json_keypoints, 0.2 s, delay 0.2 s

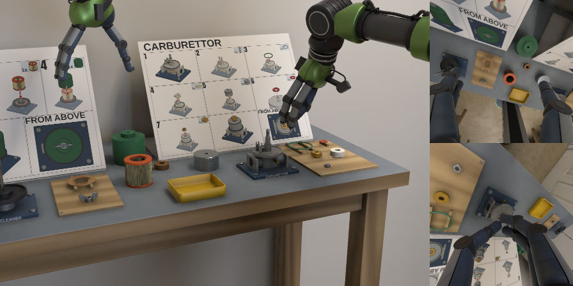R 515 -136 116, 18 43 -89, -40 85 33, 0, tips 0 -8 145, 12 8 147, -12 7 146. L 716 221 239, 4 0 -100, 0 -100 0, 126, tips 0 75 145, 12 -74 147, -12 -74 147. Base. Camera -308 627 423, 79 -54 -31, -57 -82 -1
{"right": {"points": [493.6, -187.3, 222.5, 518.8, -144.7, 112.8, 510.8, -127.6, 119.4], "thumb": [0.0, -8.2, 145.0], "index": [11.5, 8.3, 146.7], "middle": [-11.5, 7.4, 146.4]}, "left": {"points": [711.1, 220.7, 358.9, 715.8, 147.6, 239.0, 715.7, 293.7, 238.9], "thumb": [0.0, 75.2, 145.4], "index": [11.5, -74.1, 146.5], "middle": [-11.5, -74.1, 146.5]}, "base": [0.0, 0.0, 0.000]}

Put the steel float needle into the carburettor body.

{"right": {"points": [540.0, -150.6, 218.7, 554.4, -92.7, 114.2, 540.7, -80.0, 121.2], "thumb": [0.0, -7.6, 144.7], "index": [11.5, 7.1, 145.8], "middle": [-11.5, 7.5, 146.2]}, "left": {"points": [711.3, 220.7, 358.8, 716.0, 147.6, 238.9, 715.9, 293.7, 238.8]}, "base": [0.0, -0.1, 0.000]}
